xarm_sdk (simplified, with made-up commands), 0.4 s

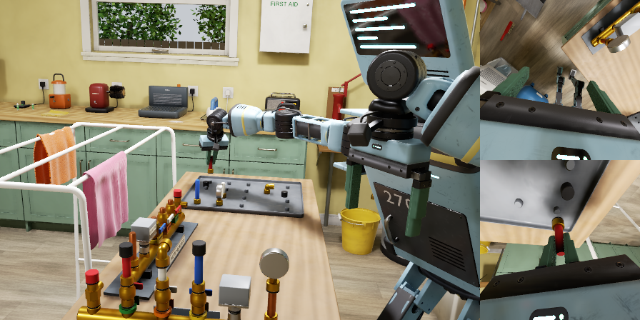R 213 -939 101, -6 -39 -92, 99 -15 0, 15. L 487 209 323, 0 0 -100, 0 -100 0, 110. Base. Camera 984 629 556, -49 -84 -25, -87 50 4
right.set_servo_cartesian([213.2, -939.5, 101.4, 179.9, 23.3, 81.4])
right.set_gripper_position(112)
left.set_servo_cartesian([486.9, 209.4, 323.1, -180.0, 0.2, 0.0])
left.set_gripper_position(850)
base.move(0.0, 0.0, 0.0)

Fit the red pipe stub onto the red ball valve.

right.set_servo_cartesian([224.1, -925.6, 123.9, 179.9, 23.3, 83.1])
right.set_gripper_position(48)
left.set_servo_cartesian([486.9, 209.5, 323.1, -180.0, 0.2, 0.0])
base.move(-0.1, -0.1, 0.0)
